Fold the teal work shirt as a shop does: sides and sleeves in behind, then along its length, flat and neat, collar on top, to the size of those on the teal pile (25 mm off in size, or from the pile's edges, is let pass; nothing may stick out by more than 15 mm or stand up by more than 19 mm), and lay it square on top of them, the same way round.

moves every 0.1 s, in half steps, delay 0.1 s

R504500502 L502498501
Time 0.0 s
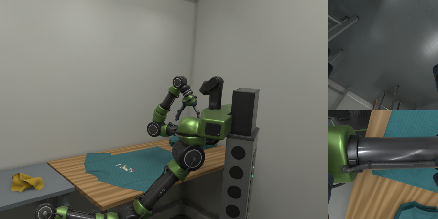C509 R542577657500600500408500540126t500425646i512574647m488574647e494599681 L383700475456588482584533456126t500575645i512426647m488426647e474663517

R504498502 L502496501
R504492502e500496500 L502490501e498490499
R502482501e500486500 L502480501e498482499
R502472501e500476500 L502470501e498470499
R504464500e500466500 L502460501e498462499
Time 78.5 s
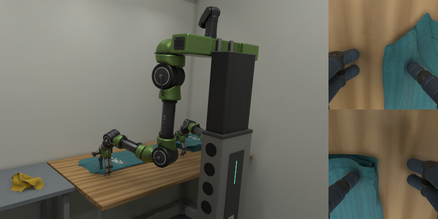C509 R534652730495600505574507433061t500460646i512538647m488539647e588604638 L422653626496600505439493579060t500540645i512462647m488462647e508604563

R505498494495500496500 L507498494
R505498494 L505498494496500498500
L504498495
L503498497498500499500
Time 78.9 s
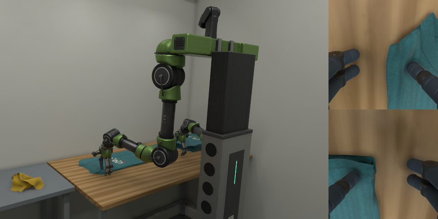C509 R535652729497600502574504432061t500460646i512538647m488539647e588604639 L423652625497600503439496579060t500540645i512462647m488462647e507604563

hold
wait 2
R502498496
R504498495 L502498496
R506500492 L505498494
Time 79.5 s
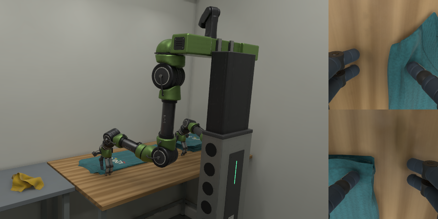C509 R535652729497600502574503432061t500460646i512538647m488539647e588604638 L423652625498600503439496579060t500540645i512462647m488462647e507604563

R509500491 L509498491
R511500490 L509500489
R512500488 L510500487
R513500486 L510500487
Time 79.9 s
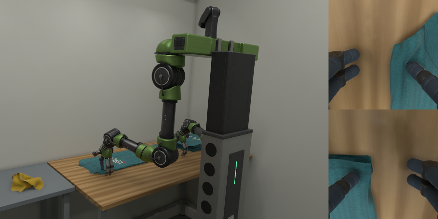C509 R536652728497600502574504432061t500460646i512538647m488539647e589604637 L424652624498600503439496579060t500540645i512462647m488462647e509604562

R513502486 L512500488
R513500486 L511498490
R512500488 L509498489
R509500489 L509498491
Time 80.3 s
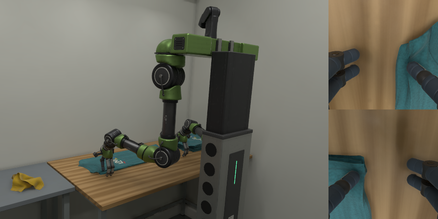C509 R538653726497600502574504432061t500460646i512538647m488539647e590604634 L425652623498600503439496579060t500540645i512462647m488462647e511604561

R509500491
L504500495
hold
hold
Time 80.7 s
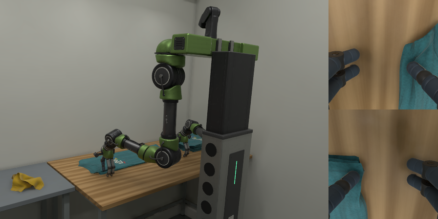C509 R539653724497600502574504432061t500460646i512538647m488539647e590604633 L426652622498600503439496579060t500540645i512462647m488462647e511604561

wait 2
R501494498t500494500i500507500m500506500 L501494498t500507500i500493500m500493500
R501490498 L503488499
R501482498500498500500m500506500 L502478501500502500500m500494500
R501474498 L502468501500504500500t500502500
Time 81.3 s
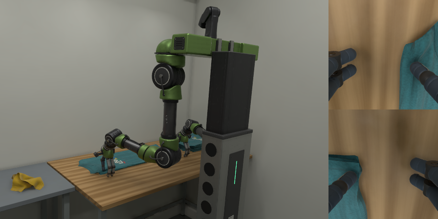C509 R539652724497600502574504433072t500455646i512544647m488544647e590604633 L426651622498600503439496580072t500546645i512456647m488456647e511604561

R498464499500496500500 L503460503
R496458498500494500500t500499500 L501454507500506500500
R495454498500492500500 L501450512500510500500
R494454495498488499500 L501450516498514499500
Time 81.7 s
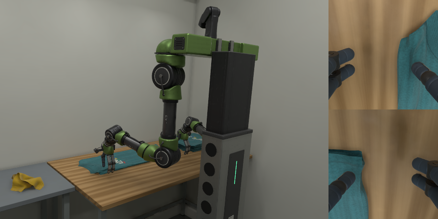C509 R539645724497600502576503435074t500454646i512545647m488545647e590604634 L426644623498600503443497582073t500546645i512455647m488455647e510604562

R490454493499484497500 L501450522498518499500
R486454492499480497500 L501452527499520497500
R480454491499480497500 L498454534499522497500
R476456489498478499500 L497456540498520499500
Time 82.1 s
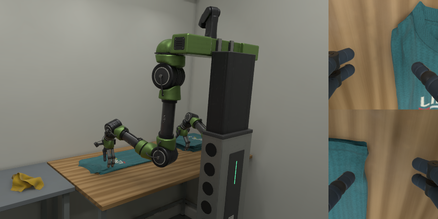C509 R537639723498600502581502442074t500454646i512545647m488545647e589604637 L426637627499600502450498587073t500546645i512455647m488455647e506604564

R471456487498478499500 L496460547498520499500
R467458485498478499500 L495462550498520499500
R464462483499478497500 L495466555498520499500
R463464481499480497500 L494468557498520499500
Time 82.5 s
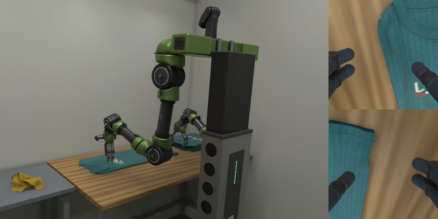C509 R532633721499600501587501452074t500454646i512545647m488545647e587604640 L425632634499600501460499592073t500546645i512455647m488455647e499603569

R464470482499482497500 L495474555498518499500
R468474483498484499500 L494478548499514497500
R475482487498488499500 L496484538501510498500
R482486492 L497490527501508498500
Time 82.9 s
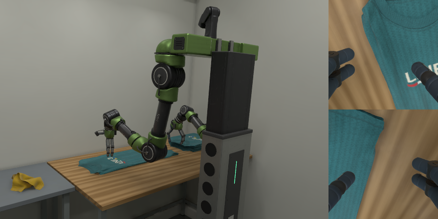C509 R526629719500600500592500460074t500454646i512545647m488545647e585604643 L424628642500600500468500595073t500546645i512455647m488455647e493602575

R489490495500496500500 L499494517
hold
hold
hold
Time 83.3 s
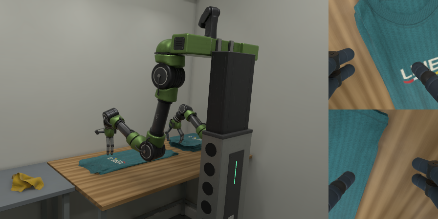C509 R525628719500600500592500461074t500454646i512545647m488545647e584604644 L424628645500600500470500595073t500546645i512455647m488455647e492602576

hold
R498500495500498500500 L501498503499502502500
R494500493500496500500 L503498508499504502500
R490500489500492500500 L504498515500508500500
R485500484500488500500 L506498520500510500500
R478498481499484502500 L506496529500514500500
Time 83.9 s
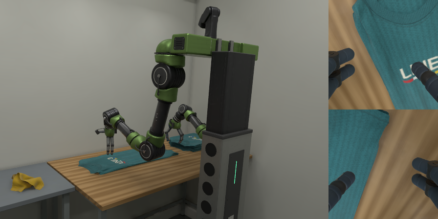C509 R524628718501600500593499464074t500454646i512545647m488545647e584604644 L424628646500600500472500596073t500546645i512455647m488455647e491601577

R471498476499482502500 L508496536500518500500
R467498472500478500500 L511498544500522500500
R461500469500476500500 L512498551502524501500
R457498465500474500500 L511498558502528501500
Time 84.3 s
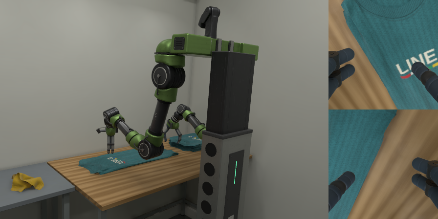C509 R519628714500600500596500473074t500454646i512545647m488545647e583603645 L426627652500600500482500598073t500546645i512455647m488455647e488600581

R453498463500472500500 L512498560500530500500
R452498461500470500500 L512496565500530500500
R452498461499470502500 L512496565500530500500
R451500462499468502500 L512496565503530499500
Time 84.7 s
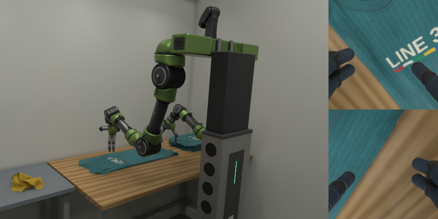C509 R512628709501600500599499488074t500454646i512545647m488545647e581603646 L427627661500600499497501600073t500546645i512455647m488455647e485598586

R451500462499468502500 L510498564503530499500
R451498462500468500500 L510498564500530500500
R451498462500470500500 L510498564500530500500
R452498461500470500500 L510498564500530500500
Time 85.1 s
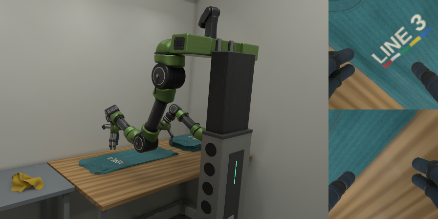C509 R504628703500600500600500505074t500454646i512545647m488545647e578603648 L429627672500600500513500599073t500546645i512455647m488455647e481595593

R451498462499470502500 L512498565500532500500
R451498462499470502500 L510498564502532501500
R451500462499468502500 L510498564502532501500
R451500462500468500500 L510500564502532501500
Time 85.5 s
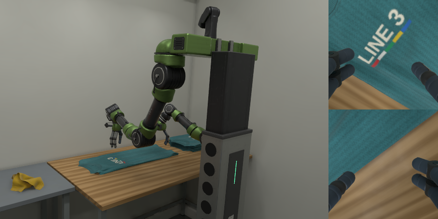C509 R496628698500600500598500521074t500454646i512545647m488545647e575602649 L430627682500600500530501596073t500546645i512455647m488455647e477591601

R449500462500468500500 L509500563502532501500
R451502462500468500500 L510502564503532503500
R451506462500468500500 L509504563503532503500
R451506462499468502500 L509506563503532503500
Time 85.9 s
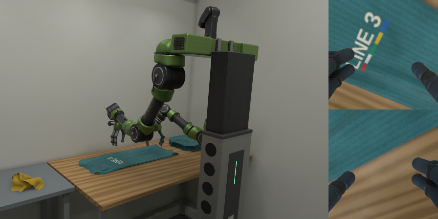C509 R488628692501600500593499537074t500454646i512545647m488545647e570601651 L432628692499600500545500589073t500546645i512455647m488455647e474586608

R451508462499468502500 L509508563503532503500
R452508465499468502500 L509508563503532503500
R454508466500470500500 L508508559504530502500
R459508470500472500500 L508508554504528502500
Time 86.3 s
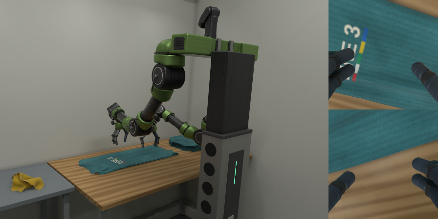C509 R481630687500600500585500553074t500454646i512545647m488545647e565600653 L433629702497600502560500580073t500546645i512455647m488455647e472579616

R462508472500476500500 L505508546504524502500
R469506477499478502500 L504506539502520501500
R474504479499482502500 L505504533501518503500
R481504485500486500500 L504502524501514503500
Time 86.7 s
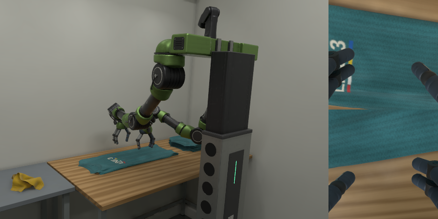C509 R475631683500600500577500563074t500454646i512545647m488545647e561599654 L433631709497600503570500572073t500546645i512455647m488455647e469573623

R487502490500490500500 L505502518502510501500
R493500492
hold
hold
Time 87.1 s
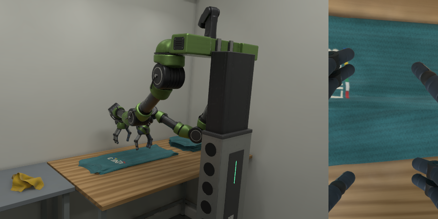C509 R472631682500600500574500568074t500454646i512545647m488545647e559598654 L434631713497600504574500568073t500546645i512455647m488455647e469570625

hold
L501498498
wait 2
R501500498 L500498496 B500500499
R498498495 L497498492 B500500498
R494498493500498500500 L494498489499498502500 B500500496
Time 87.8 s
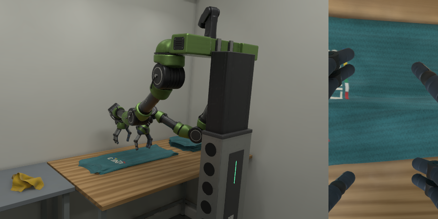C509 R472631682500600500574500568074t500454646i512545647m488545647e559598654 L434631713497600504574500568073t500546645i512455647m488455647e468570625

R492498490 L490498484 B500500494
R491498487500496500500 L487498481500496500500 B501500492
R488500483500496500500 L482498476500496500500 B501500490
R485500480500494500500 L479500473500494500500 B501500489
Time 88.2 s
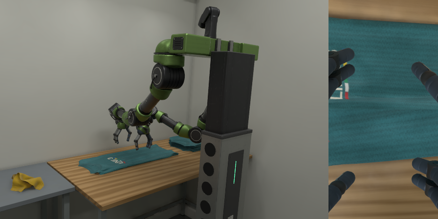C509 R473631682500600500574500567074t500454646i512545647m488545647e559598654 L434631713496600504574500567073t500546645i512455647m488455647e469572626

R481500478500494500500 L475498469500494500500 B500500488
R480498476500492500500 L473498463500492500500 B501500486
R477498472500492500500 L470496460500492500500 B501501484
R477498470500490500500 L467500456500490500500 B501501483
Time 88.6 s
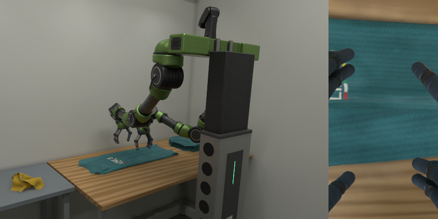C509 R473631682500600500574500567074t500454646i512545647m488545647e560597654 L435631714497600504574500567073t500546645i512455647m488455647e469574626

R473500468500490500500 L462500454500490500500 B501500482
R470498464500490500500 L460498449500490500500 B501500481
R468498464499490502500 L459498446500490500500 B501500479
R467498461499488502500 L457498445500488500500 B501500478
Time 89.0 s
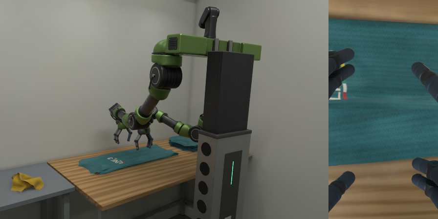C509 R473632683501600500574500567074t500454646i512545647m488545647e560596654 L435631714497600504574500567073t500546645i512455647m488455647e469578626

R466498458499488502500 L454498442500488500500 B501500478
R464498457500488500500 L452498441499488502500 B501501477
R463498455500488500500 L449498437499488502500 B502501476
R463498455500486500500 L449498437499486502500 B502501476
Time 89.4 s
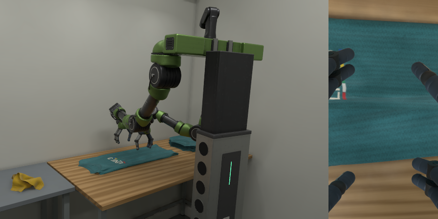C509 R473631683500600500575500566074t500454646i512545647m488545647e560594653 L435631714497600504575500566073t500546645i512455647m488455647e470581627

R463500455500486500500 L448498437500486500500 B501500476
R462498454500486500500 L448498437500486500500 B501500475
R462496452500486500500 L448498435500486500500 B502500474
R462498452499486502500 L448498435500486500500 B502501474
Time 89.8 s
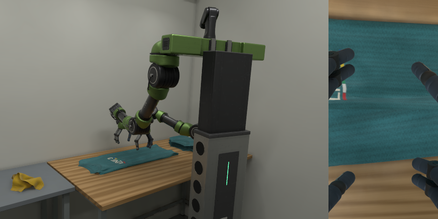C509 R473631683501600500575500567074t500454646i512545647m488545647e560593653 L435631714497600504575500566073t500546645i512455647m488455647e470585628

R462500454499486502500 L446500436500486500500 B501500475
R461500456499486502500 L447500434500486500500 B501500476
R462498454502488501500 L448498435499486502500 B501500476
R463498455500488500500 L450498436497488501500 B502501475
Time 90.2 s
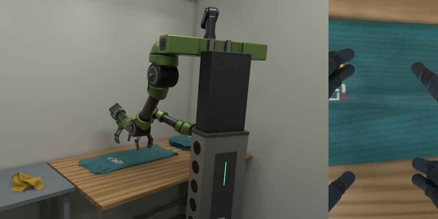C509 R473632683500600500574500567074t500454646i512545647m488545647e560591652 L435631714497600505575499567073t500546645i512455647m488455647e471588628

R463498457500488500500 L451496438499488502500 B501501476
R464498457500488500500 L450498440500488500500 B501500477
R466498458500488500500 L452500441500488500500 B501500478
R468496459500488500500 L457496445500488500500 B502500479
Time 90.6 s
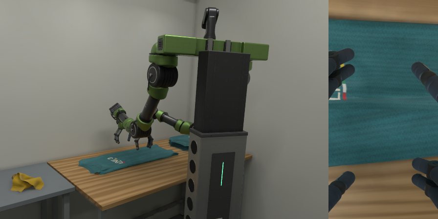C509 R473632683501600500575500566074t500454646i512545647m488545647e560589651 L435632714497600504575500566073t500546645i512455647m488455647e472590630

R471498463499488502500 L459498446500488500500 B501501480
R470500464499488502500 L460498449500488500500 B501500481
R472498465499490502500 L462498452500490500500 B501500482
R475496469500490500500 L465498456500490500500 B501500484
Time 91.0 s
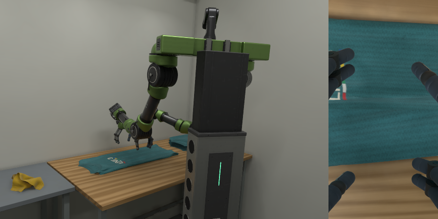C509 R473632683500600500575500567074t500454646i512545647m488545647e560588651 L435631714497600504574499567073t500546645i512455647m488455647e473592630

R478498470500492500500 L470498460499492502500 B501501485
R479498473500492500500 L471498463499492502500 B501501486
R480500476 L474498466499494502500 B501500488
R483498479500494500500 L477498470500494500500 B500500490
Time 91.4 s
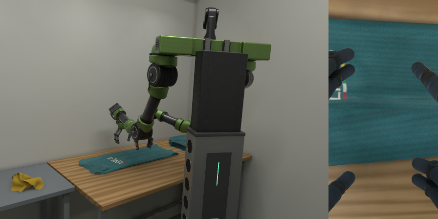C509 R473632682501600500574500567074t500454646i512545647m488545647e560586650 L435631714496600504574500567073t500546645i512455647m488455647e474593631

R487498481502494501500 L481498474 B500500491
R490498484 L486496478500496500500 B500500492
R493498486 L488498483 B501500495
R495498491500498500500 L492498488 B501500497
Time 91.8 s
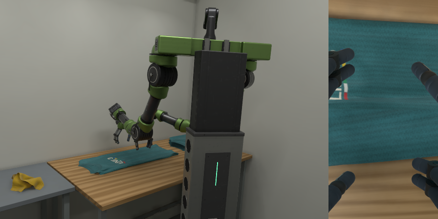C509 R473631682500600500574500567074t500454646i512545647m488545647e560586650 L434631713496600504574500567073t500546645i512455647m488455647e474594631

L494498493500498500500
hold
R502498496
hold
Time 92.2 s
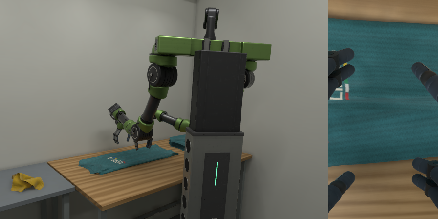C509 R472631682501600500574500567074t500454646i512545647m488545647e559585650 L434631713497600504574500567073t500546645i512455647m488455647e474594631

L503498497
hold
hold
hold
R503502499 L503500499
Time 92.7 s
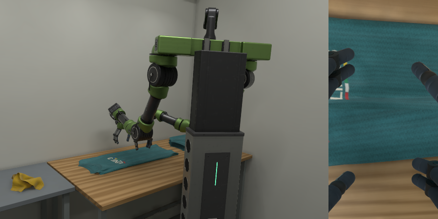C509 R472631682501600500574500567074t500454646i512545647m488545647e559585650 L434631713497600504574500567073t500546645i512455647m488455647e474594631

R501504498 L503504499
R501510498 L502510501
R498514499 L503514503
R498520499 L502520505498500499500
R498526499 L503524508
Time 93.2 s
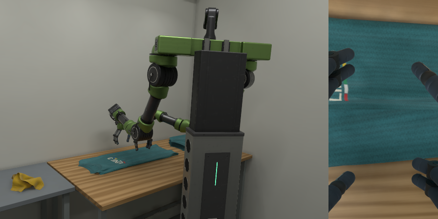C509 R472633682501600500574500567074t500454646i512545647m488545647e559585650 L434633713497600504574500567073t500546645i512455647m488455647e474594631

R496532498 L503532508498500499500
R496536500 L502536510498500499500
R494542499 L502542510
R494544499 L503544512498500499500
